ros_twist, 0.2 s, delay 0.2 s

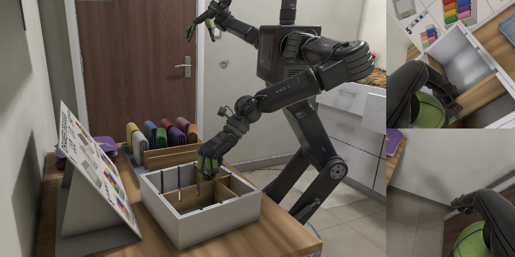R 364 -187 425, 0 0 -100, 100 0 0, 96, tips 15 -12 123, 21 106 124, 4 106 125, -13 107 122, -28 104 102. L 404 534 76, 6 6 -100, -90 -42 -8, 4, tips 15 -37 124, 24 -56 126, 6 -56 126, -10 -43 56, -22 -42 50. Base. Camera 507 1311 488, -7 -94 -32, -100 7 0

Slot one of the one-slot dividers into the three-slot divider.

right_twist: {linear: {x: 0.000, y: 0.000, z: 0.000}, angular: {x: 0.00, y: 0.00, z: 0.00}}
right_gripper: {position: 0.096}
right_thumb: {thumb_x: 0.000, thumb_y: 0.000, thumb_z: 0.000}
right_index: {index_x: 0.000, index_y: 0.000, index_z: 0.000}
right_middle: {middle_x: 0.000, middle_y: 0.000, middle_z: 0.000}
right_ring: {ring_x: 0.000, ring_y: 0.000, ring_z: 0.000}
right_little: {little_x: 0.000, little_y: 0.000, little_z: 0.000}
left_twist: {linear: {x: 0.000, y: 0.002, z: -0.003}, angular: {x: 0.00, y: 0.00, z: 0.00}}
left_gripper: {position: 0.011}
left_thumb: {thumb_x: 0.000, thumb_y: 0.000, thumb_z: 0.000}
left_index: {index_x: 0.000, index_y: -0.006, index_z: 0.000}
left_middle: {middle_x: 0.000, middle_y: -0.006, middle_z: 0.000}
left_ring: {ring_x: 0.002, ring_y: 0.007, ring_z: 0.008}
left_little: {little_x: -0.002, little_y: 0.005, little_z: 0.005}
cmd_vel: {linear: {x: 0.000, y: 0.000}, angular: {z: 0.00}}
